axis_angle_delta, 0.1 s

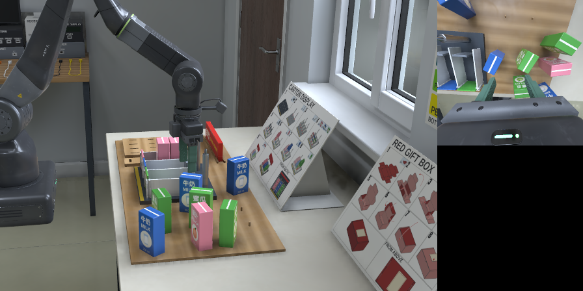R 521 -162 975, 0 1 -100, 14 -99 -1, 63. Base. Camera 285 -1618 1575, 20 92 -35, 98 -20 2

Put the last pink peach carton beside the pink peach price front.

position: 0.7 -6.8 -0.3; rotation: -0.41 0.01 0.91 1.6
base: 0.0 0.0 0.0
